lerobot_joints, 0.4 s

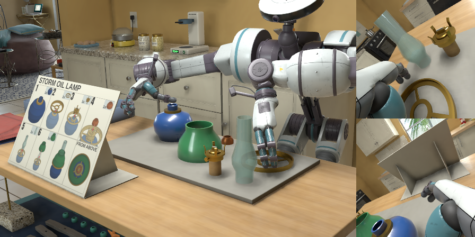R joints 0 73 41 131 -90 33 -116, 615 -325 967, 24 86 -45, 96 -27 0, 119, tips 22 -38 137, 30 152 138, 6 153 139. L joints 136 44 -97 120 60 -102 98, 716 163 896, -5 14 -99, -89 -46 -2, 119, tips 21 34 139, 30 -151 138, 6 -152 138. Torso joints 273. Camera 1973 732 1418, -79 -55 -28, -56 82 -4
{"right_j1.pos": 0.2, "right_j2.pos": 72.8, "right_j3.pos": 40.7, "right_j4.pos": 131.0, "right_j5.pos": -90.3, "right_j6.pos": 32.6, "right_j7.pos": -115.8, "right_grip.pos": 100, "right_thumb_x.pos": 21.6, "right_thumb_y.pos": -37.6, "right_thumb_z.pos": 137.0, "right_index_x.pos": 29.9, "right_index_y.pos": 152.3, "right_index_z.pos": 137.6, "right_middle_x.pos": 5.6, "right_middle_y.pos": 152.6, "right_middle_z.pos": 138.8, "left_j1.pos": 136.4, "left_j2.pos": 43.5, "left_j3.pos": -96.7, "left_j4.pos": 119.5, "left_j5.pos": 60.0, "left_j6.pos": -101.7, "left_j7.pos": 97.6, "left_grip.pos": 100, "left_thumb_x.pos": 21.2, "left_thumb_y.pos": 34.2, "left_thumb_z.pos": 139.0, "left_index_x.pos": 29.8, "left_index_y.pos": -151.3, "left_index_z.pos": 138.2, "left_middle_x.pos": 5.7, "left_middle_y.pos": -152.2, "left_middle_z.pos": 138.4, "t1.pos": 272.5}

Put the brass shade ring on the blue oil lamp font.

{"right_j1.pos": 0.2, "right_j2.pos": 72.8, "right_j3.pos": 40.6, "right_j4.pos": 130.9, "right_j5.pos": -90.3, "right_j6.pos": 32.6, "right_j7.pos": -115.8, "right_grip.pos": 100, "right_thumb_x.pos": 21.7, "right_thumb_y.pos": -37.7, "right_thumb_z.pos": 137.6, "right_index_x.pos": 29.9, "right_index_y.pos": 153.0, "right_index_z.pos": 137.5, "right_middle_x.pos": 5.6, "right_middle_y.pos": 152.6, "right_middle_z.pos": 138.7, "left_j1.pos": 136.1, "left_j2.pos": 43.5, "left_j3.pos": -98.1, "left_j4.pos": 119.6, "left_j5.pos": 59.2, "left_j6.pos": -100.7, "left_j7.pos": 98.3, "left_grip.pos": 100, "left_thumb_x.pos": 21.2, "left_thumb_y.pos": 29.2, "left_thumb_z.pos": 142.9, "left_index_x.pos": 29.8, "left_index_y.pos": -145.9, "left_index_z.pos": 141.4, "left_middle_x.pos": 5.7, "left_middle_y.pos": -150.4, "left_middle_z.pos": 139.9, "t1.pos": 272.8}
